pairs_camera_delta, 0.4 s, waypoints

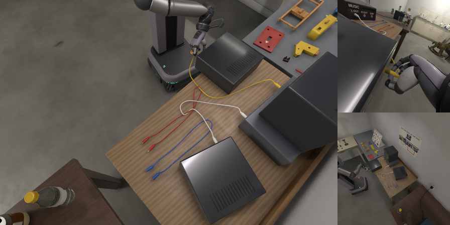R 161 -286 945, 30 70 65, -79 56 -24, 4, tips 15 27 91, 16 49 92, 6 38 53, -9 37 47. Base. Camera 1560, -2 -40 -92

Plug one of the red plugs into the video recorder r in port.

position x=-49 y=-13 z=-32 rotation rx=-3.1 ry=+4.0 rz=+4.9 grip=+8 thumb thumb_x=-1 thumb_y=-5 thumb_z=+0 index index_x=-2 index_y=+8 index_z=-1 middle middle_x=+0 middle_y=-1 middle_z=+5 ring ring_x=+0 ring_y=-1 ring_z=+4
